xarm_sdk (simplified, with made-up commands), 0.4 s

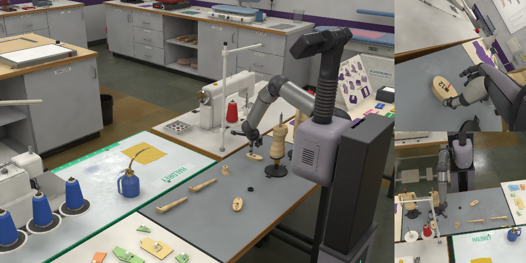R 525 -336 813, 1 -8 -100, 15 -99 8, 43, tips 13 2 105, 13 77 105, 5 36 63, -9 34 56. Base. Camera -482 1240 1795, 60 -68 -43, -75 -66 0
arm.set_servo_cartesian([524.9, -335.9, 813.2, 175.6, -0.1, 8.7])
arm.set_gripper_position(449)
arm.move_thumb(12.7, 1.7, 105.0)
arm.move_index(12.7, 77.2, 105.1)
arm.move_middle(5.3, 36.5, 62.9)
arm.move_ring(-8.5, 33.6, 55.7)
base.move(0.0, 0.0, 0.0)

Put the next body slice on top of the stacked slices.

arm.set_servo_cartesian([524.4, -336.2, 807.0, 175.7, -0.1, 7.7])
arm.set_gripper_position(445)
arm.move_thumb(12.6, 1.8, 105.0)
arm.move_index(12.8, 76.7, 105.0)
arm.move_middle(5.3, 36.5, 63.0)
arm.move_ring(-8.5, 33.6, 55.8)
base.move(-0.1, -0.1, 0.0)
